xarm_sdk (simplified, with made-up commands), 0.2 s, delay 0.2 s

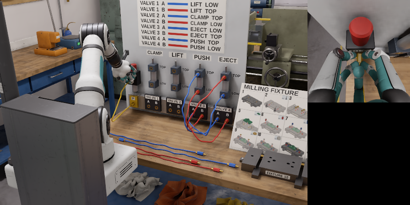R 792 321 201, 63 -1 -78, -63 -58 -51, 24, tips 0 -24 146, 24 -6 147, 5 14 146, 12 -17 93, -10 2 145. Base. Camera -719 -664 799, 81 45 -38, 47 -88 -3
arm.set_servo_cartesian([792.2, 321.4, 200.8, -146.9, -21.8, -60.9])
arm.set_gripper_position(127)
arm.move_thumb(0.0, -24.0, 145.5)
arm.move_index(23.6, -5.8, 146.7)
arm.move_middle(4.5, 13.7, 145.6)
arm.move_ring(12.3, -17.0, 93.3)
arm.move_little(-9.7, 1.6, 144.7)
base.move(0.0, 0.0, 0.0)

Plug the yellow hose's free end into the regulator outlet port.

arm.set_servo_cartesian([798.7, 319.3, 201.7, -146.8, -21.6, -60.5])
arm.set_gripper_position(43)
arm.move_thumb(0.0, -24.5, 146.4)
arm.move_index(24.2, -15.3, 148.0)
arm.move_middle(-2.6, -1.3, 136.5)
arm.move_ring(12.0, -16.7, 94.0)
arm.move_little(4.4, 4.5, 135.8)
